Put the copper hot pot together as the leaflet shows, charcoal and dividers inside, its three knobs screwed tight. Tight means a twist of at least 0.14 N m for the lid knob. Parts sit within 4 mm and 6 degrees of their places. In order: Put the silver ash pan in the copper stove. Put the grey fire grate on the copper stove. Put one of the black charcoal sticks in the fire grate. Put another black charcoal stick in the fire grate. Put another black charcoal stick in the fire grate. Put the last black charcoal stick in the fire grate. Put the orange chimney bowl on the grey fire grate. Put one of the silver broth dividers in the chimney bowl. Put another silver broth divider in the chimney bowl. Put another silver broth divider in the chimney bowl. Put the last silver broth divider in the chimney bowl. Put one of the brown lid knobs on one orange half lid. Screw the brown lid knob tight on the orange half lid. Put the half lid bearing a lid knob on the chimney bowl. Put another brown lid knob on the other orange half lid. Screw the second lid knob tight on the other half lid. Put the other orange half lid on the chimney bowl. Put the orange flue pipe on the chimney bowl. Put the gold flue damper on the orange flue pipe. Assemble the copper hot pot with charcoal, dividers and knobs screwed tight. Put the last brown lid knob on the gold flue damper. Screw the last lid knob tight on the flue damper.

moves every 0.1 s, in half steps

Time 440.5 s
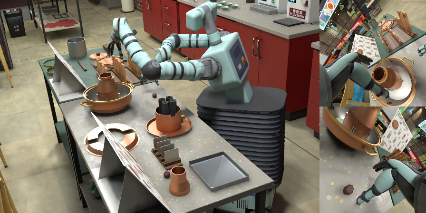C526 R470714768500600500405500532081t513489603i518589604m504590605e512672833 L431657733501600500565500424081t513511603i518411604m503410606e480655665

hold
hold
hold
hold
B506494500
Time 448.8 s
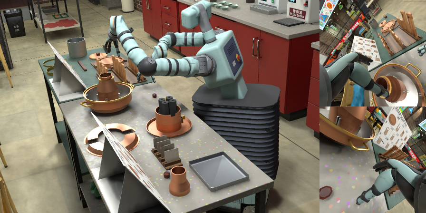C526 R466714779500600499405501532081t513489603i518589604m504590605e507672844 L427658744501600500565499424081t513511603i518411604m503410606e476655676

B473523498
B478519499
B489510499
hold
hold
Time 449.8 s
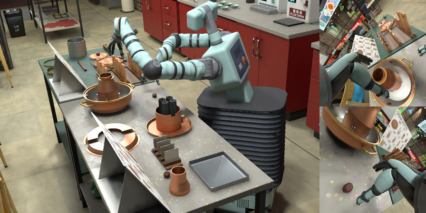C526 R471713769500600500405500532081t513489603i518589604m504590605e513672834 L432657734500600501564500423081t513511603i518411604m503410606e480655666

hold
hold
hold
L504496499
hold
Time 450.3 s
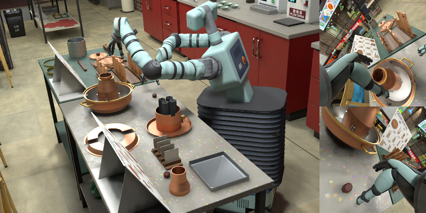C526 R471713769500600500405500532081t513489603i518589604m504590605e513672834 L432657734500600501564500423081t513511603i518411604m503410606e480655667

hold
B506494500
B517485501
B526478502
B527476502
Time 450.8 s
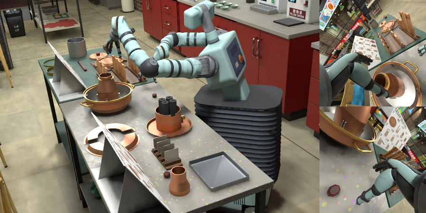C526 R466714779500600500405500532081t513489603i518589604m504590605e509672842 L427658744501600500565500424081t513511603i518411604m503410606e476655675

B521482501
hold
hold
hold
hold
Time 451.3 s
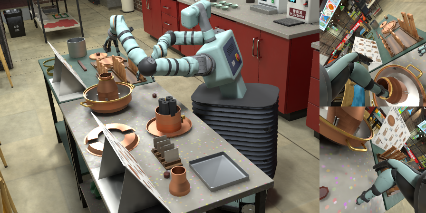C526 R464713781500600500405500532081t513489603i518589604m504590605e506671847 L426657746500600501565501424081t513511603i518411604m503410606e474655680

hold
hold
hold
hold
hold
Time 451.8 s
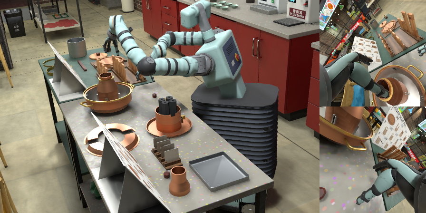C526 R464713783500600500405500532081t513489603i518589604m504590605e506672848 L425657747500600501565500424081t513511603i518411604m503410606e474655680

hold
hold
hold
hold
hold
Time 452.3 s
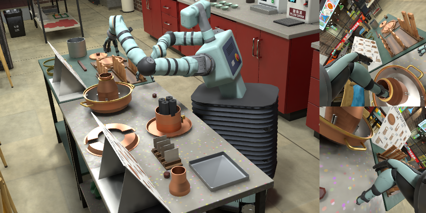C526 R463714783500600500405500532081t513489603i518589604m504590605e506672848 L425657748501600501565500424081t513511603i518411604m503410606e474655680

hold
hold
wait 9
B496504500
B487513500
B478522500
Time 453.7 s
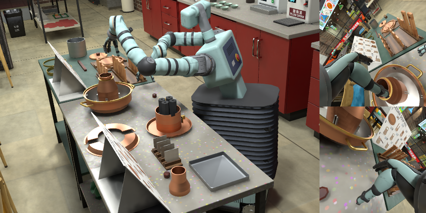C526 R464714781500600499405501532081t513489603i518589604m504590605e507672844 L426658746501600500565499424081t513511603i518411604m503410606e475655677

B474525501
B478522501
B488513500
hold
hold
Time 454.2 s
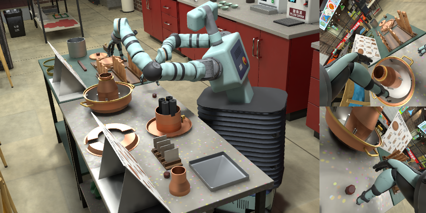C526 R470713767500600500405500532081t513489603i518589604m504590605e512672833 L431657732501600501565500424081t513511603i518411604m503410606e480655666

hold
hold
hold
hold
hold
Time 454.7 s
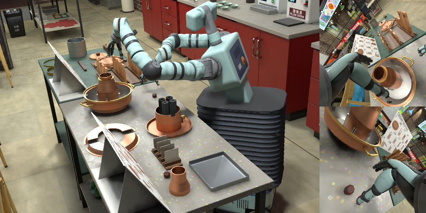C526 R470713767500600500405500532081t513489603i518589604m504590605e512672833 L431657732500600501565500424081t513511603i518411604m503410606e480655665

hold
hold
hold
hold
hold
